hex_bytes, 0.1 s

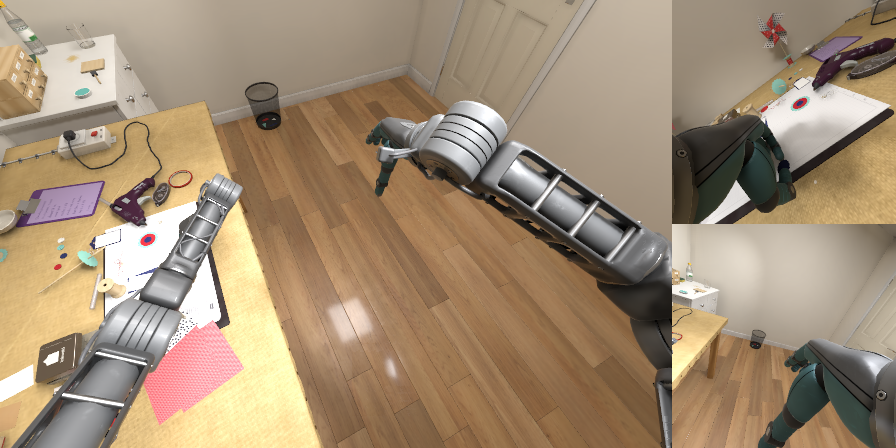R 79 378 384, -24 95 17, -6 -19 98, 96, tips 15 -12 123, 21 106 124, 4 106 125, -13 107 122. L -403 707 399, -9 100 -3, 91 10 40, 6, tips 18 -32 106, 18 -62 107, 6 -43 70, -10 -41 62. Base. Camera 1493, 0 84 54, 100 0 0

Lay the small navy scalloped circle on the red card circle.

8008008008008008000008008008008008008008008008008008008008027D97B382C88887DF51800800800800800800800800800800800800800800800
